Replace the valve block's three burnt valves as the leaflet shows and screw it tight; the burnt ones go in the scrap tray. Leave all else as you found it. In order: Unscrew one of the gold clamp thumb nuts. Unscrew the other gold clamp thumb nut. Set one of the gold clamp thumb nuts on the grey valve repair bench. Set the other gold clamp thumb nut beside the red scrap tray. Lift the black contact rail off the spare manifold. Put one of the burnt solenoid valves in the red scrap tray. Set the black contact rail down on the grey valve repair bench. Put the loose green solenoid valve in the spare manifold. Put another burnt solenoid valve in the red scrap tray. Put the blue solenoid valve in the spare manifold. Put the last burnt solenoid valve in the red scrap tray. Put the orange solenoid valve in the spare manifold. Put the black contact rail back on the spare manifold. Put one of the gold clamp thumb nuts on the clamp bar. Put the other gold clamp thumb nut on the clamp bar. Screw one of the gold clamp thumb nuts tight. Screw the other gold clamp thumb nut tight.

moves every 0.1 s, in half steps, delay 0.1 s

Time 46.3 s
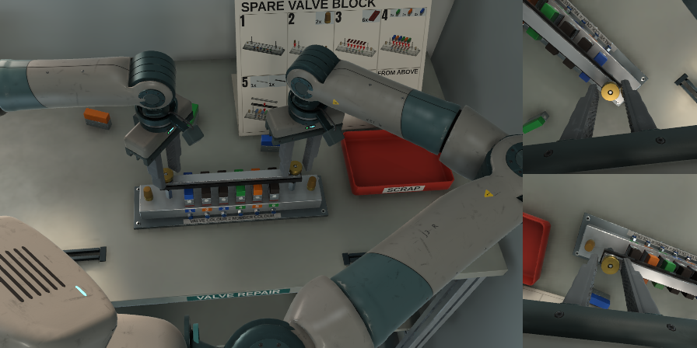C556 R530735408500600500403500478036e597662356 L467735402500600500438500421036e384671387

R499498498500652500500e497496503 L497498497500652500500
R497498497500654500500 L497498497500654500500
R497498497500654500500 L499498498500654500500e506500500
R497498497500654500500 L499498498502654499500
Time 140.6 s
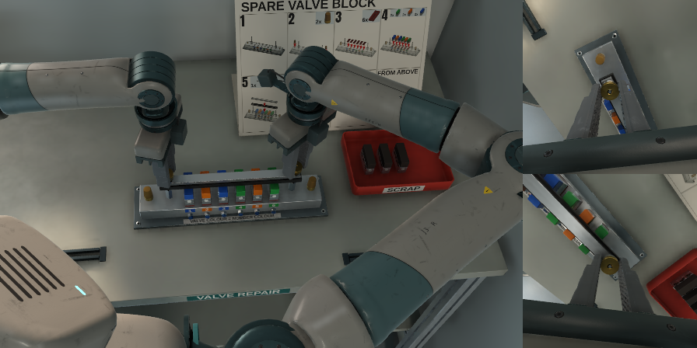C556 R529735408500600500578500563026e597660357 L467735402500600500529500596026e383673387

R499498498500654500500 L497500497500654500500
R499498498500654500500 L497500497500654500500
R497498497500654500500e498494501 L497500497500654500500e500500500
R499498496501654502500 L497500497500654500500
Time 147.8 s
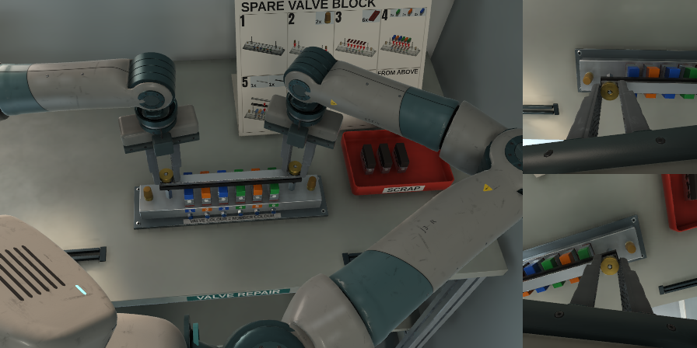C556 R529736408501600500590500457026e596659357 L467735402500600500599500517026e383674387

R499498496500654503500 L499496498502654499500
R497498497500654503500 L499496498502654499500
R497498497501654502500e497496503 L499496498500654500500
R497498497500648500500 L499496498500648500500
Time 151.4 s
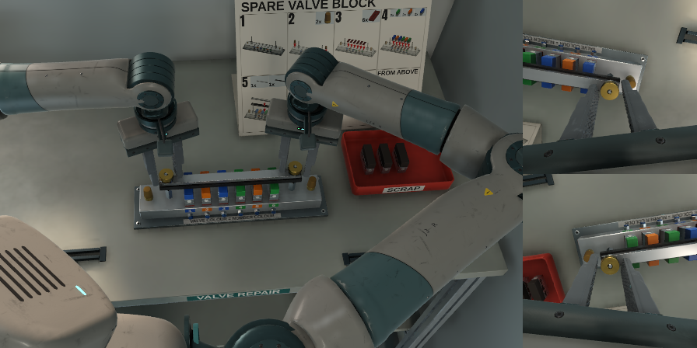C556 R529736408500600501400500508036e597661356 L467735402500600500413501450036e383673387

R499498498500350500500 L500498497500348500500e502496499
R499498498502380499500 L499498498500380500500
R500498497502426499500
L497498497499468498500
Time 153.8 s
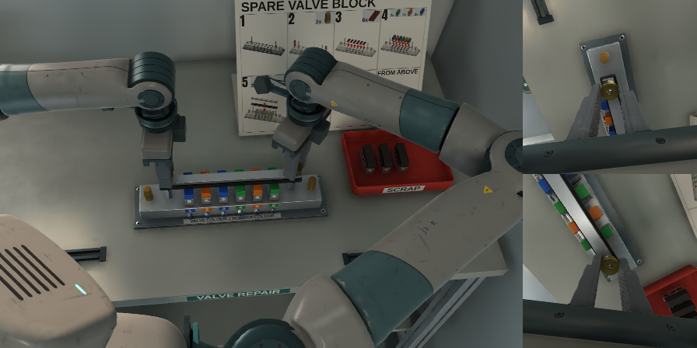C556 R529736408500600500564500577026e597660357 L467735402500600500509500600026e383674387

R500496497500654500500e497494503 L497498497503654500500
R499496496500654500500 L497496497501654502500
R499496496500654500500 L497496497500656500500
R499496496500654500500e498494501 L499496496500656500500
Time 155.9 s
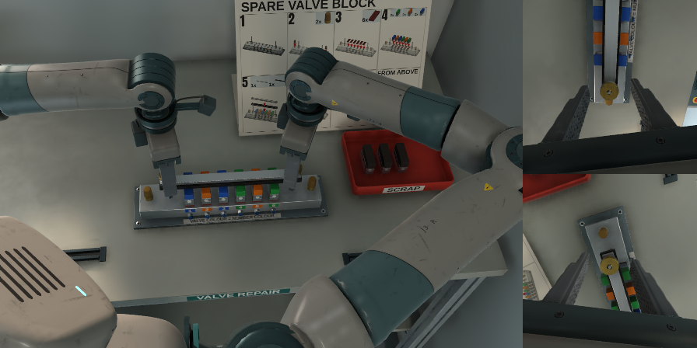C556 R530736408500600500468500405063e596658356 L467735402500600500528500404063e383674387

R496488498 L496488498
R497476497 L497476497
R499458496 L498458494
R505442488 L494444487
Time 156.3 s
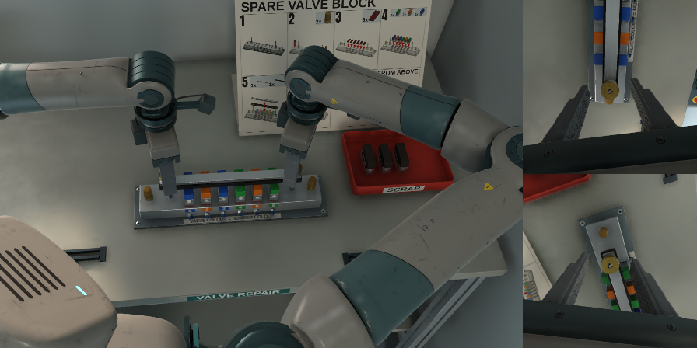C556 R529734408500600500468500405063e596657356 L467734402500600500528500404063e383673387

R515432469 L487432466e490458498
R530426449 L479426444e480452496
R542426425 L468426419e471450493
R549432416 L464432408
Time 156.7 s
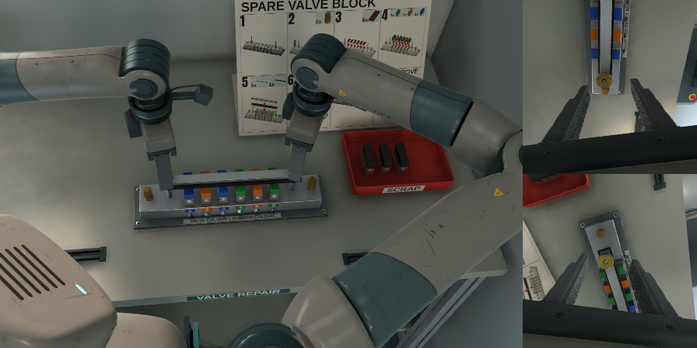C556 R532725405500600500468500405063e599655352 L466724398500600501528500404063e382667387

R542444425 L467444418
R531460444 L475462440
L484480466
R507490486
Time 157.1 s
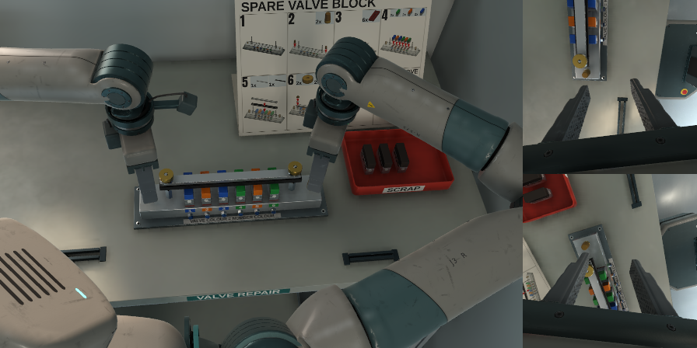C556 R539715393500600501468501405063e605656341 L461715385501600501528501404063e377661386

L496496493
hold
hold
hold
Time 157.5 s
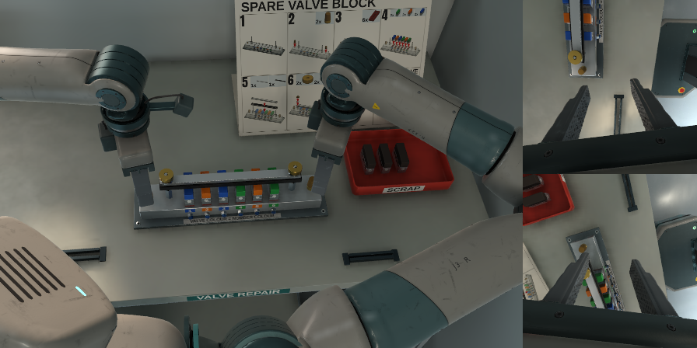C556 R540714392500600500468500405063e606657339 L460714383500600500528500404063e376660386

hold
hold
hold
hold
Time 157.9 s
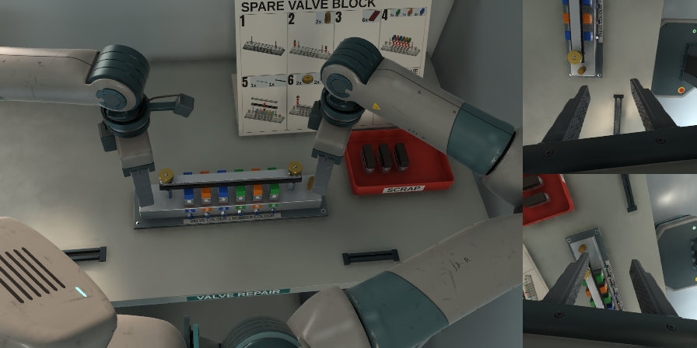C556 R540714392500600500468500405063e606656339 L460714383500600500528500404063e376660386

hold
hold
hold
hold
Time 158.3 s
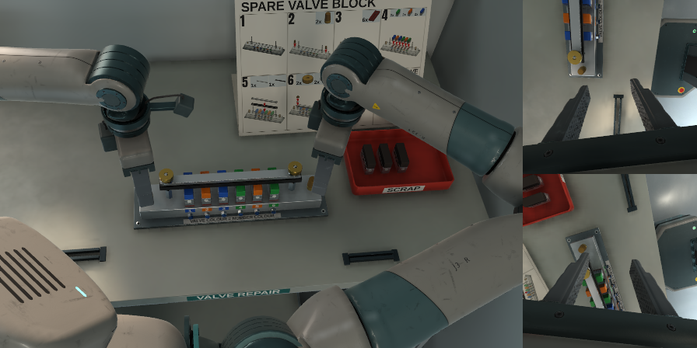C556 R540714392500600500468500405063e606656339 L460714383500600500528500404063e376660386

done
